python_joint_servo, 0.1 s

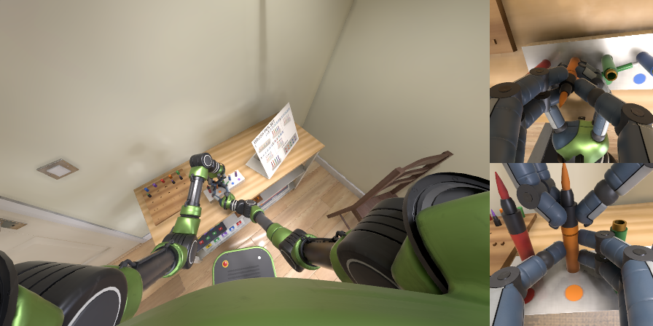R joints -28 2 53 120 -48 -40, 521 89 66, 88 46 -11, 46 -89 0, 8, tips 0 -12 145, 12 13 146, -12 12 146. L joints -13 10 89 27 -84 119, 527 86 110, -4 15 -99, 26 -95 -16, 4, tips 0 10 144, 12 -12 146, -12 -10 146. Torso joints 747. Base. Camera 102 -10 939, 54 -8 -84, -15 -99 0
right.servo_j([-0.482, 0.035, 0.931, 2.089, -0.831, -0.706])
right.gripper.move(0.008)
right.move_thumb(0.000, -0.012, 0.145)
right.move_index(0.012, 0.013, 0.146)
right.move_middle(-0.012, 0.012, 0.146)
left.servo_j([-0.230, 0.180, 1.546, 0.470, -1.462, 2.074])
left.gripper.move(0.004)
left.move_thumb(0.000, 0.010, 0.144)
left.move_index(0.012, -0.012, 0.146)
left.move_middle(-0.012, -0.010, 0.146)
torso.move(0.747)
base.move(0.000, 0.000, 0.000)

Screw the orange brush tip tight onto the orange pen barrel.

right.servo_j([-0.482, 0.036, 0.930, 2.088, -0.831, -0.706])
right.gripper.move(0.000)
right.move_thumb(0.000, 0.009, 0.134)
right.move_index(0.012, -0.006, 0.137)
right.move_middle(-0.012, -0.007, 0.137)
left.servo_j([-0.216, 0.246, 1.458, 0.558, -1.754, 1.559])
left.gripper.move(0.000)
left.move_thumb(0.000, 0.001, 0.141)
left.move_index(0.012, -0.002, 0.143)
left.move_middle(-0.012, -0.004, 0.143)
